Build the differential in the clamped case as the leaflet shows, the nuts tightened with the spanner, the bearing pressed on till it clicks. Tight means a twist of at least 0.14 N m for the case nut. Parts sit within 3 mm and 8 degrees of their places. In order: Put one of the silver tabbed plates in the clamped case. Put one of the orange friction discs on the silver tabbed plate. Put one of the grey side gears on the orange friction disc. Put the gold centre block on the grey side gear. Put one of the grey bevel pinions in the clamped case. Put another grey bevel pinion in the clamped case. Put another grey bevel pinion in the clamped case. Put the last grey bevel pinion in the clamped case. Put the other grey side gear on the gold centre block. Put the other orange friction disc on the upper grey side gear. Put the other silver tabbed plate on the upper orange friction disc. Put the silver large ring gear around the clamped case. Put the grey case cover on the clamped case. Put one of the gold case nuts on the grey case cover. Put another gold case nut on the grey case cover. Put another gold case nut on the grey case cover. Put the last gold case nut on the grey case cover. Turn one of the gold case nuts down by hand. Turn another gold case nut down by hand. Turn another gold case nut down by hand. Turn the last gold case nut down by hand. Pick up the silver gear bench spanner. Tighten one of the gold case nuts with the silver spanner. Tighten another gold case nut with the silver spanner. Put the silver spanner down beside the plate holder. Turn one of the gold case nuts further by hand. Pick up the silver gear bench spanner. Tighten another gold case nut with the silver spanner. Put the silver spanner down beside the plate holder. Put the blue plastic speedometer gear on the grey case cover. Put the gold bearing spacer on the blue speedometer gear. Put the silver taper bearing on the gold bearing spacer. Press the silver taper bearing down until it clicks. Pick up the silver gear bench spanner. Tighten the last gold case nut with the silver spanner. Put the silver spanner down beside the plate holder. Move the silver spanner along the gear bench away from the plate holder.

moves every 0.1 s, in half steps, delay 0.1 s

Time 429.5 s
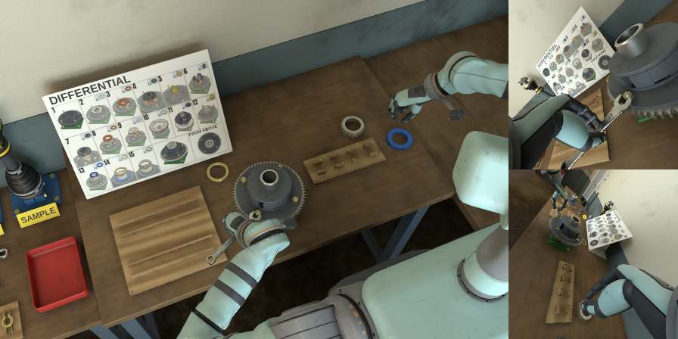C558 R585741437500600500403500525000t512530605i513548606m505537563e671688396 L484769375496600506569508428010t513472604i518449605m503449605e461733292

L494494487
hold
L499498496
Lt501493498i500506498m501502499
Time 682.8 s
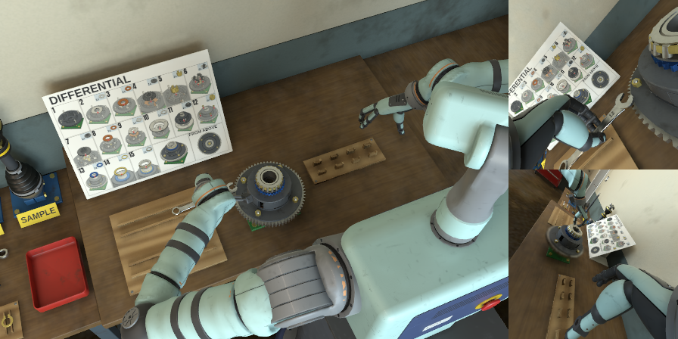C558 R572739430500600500403500526081t513492604i518586605m504586605e667683416 L466768401497600503538504408009t512472604i517449605m504450605e445721308

hold
hold
R510502505 L500496503500504500500
R517512517500498500500 L495498510500508500500
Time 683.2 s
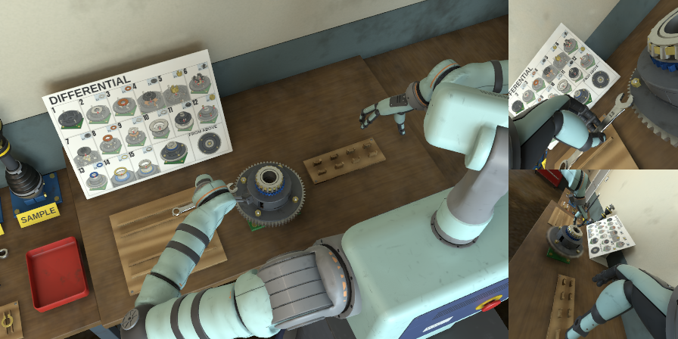C558 R573738429500600500403500526081t513492604i518586605m504586605e668683415 L466767400497600504537504407009t512472604i517449605m504450605e445721308

R534522532500496500500 L494498514503516500500
R547530541500494500500 L492498518503522500500
R557536546500494500500 L490498522503528500500
R561538547500494500500 L490496525503532500500
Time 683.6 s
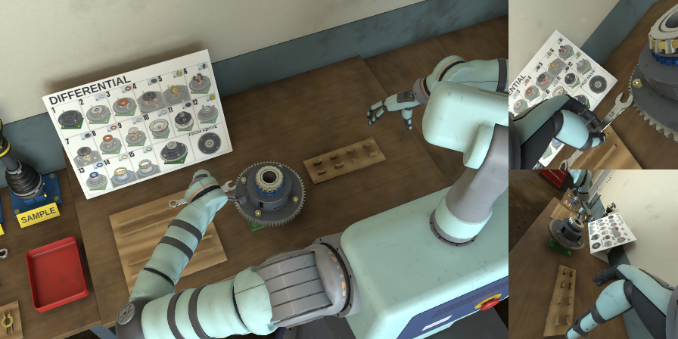C558 R582745437500600500402500522081t513492604i518586605m504586605e672683411 L464768404498600505522506403009t512472604i517449605m504450605e443717310

R561538547501494499500 L492496524506530500500
R554534543501492499500 L495498518504524499500
R539524532 L499498514501518499500
R523512520 L502498511500516500500
